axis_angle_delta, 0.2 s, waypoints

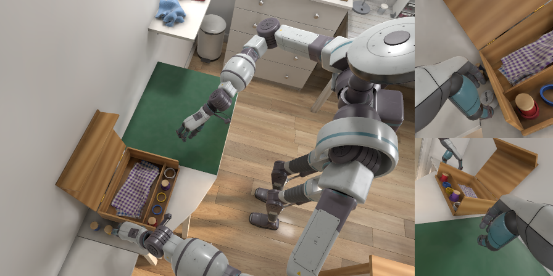R 633 75 89, 20 22 -96, 68 67 29, 17, tips 22 39 153, 30 77 155, 5 76 155. L 704 582 58, 13 0 -99, -99 -4 -13, 65, tips 21 -15 153, 30 -101 155, 6 -101 155. Base. Camera 440 741 1328, 7 -49 -87, -95 -29 9

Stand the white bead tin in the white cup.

right position: 0.0 0.0 0.0; gripper: 1.7; thumb: 0.0 0.0 0.0; index: 0.0 0.0 0.0; middle: 0.0 0.0 0.0
left position: 0.1 -0.1 -1.4; rotation: 0.57 -0.80 -0.21 0.1; gripper: 6.6; thumb: 0.0 0.0 0.0; index: 0.0 0.0 0.0; middle: 0.0 0.0 0.0
base: 0.0 0.0 0.0
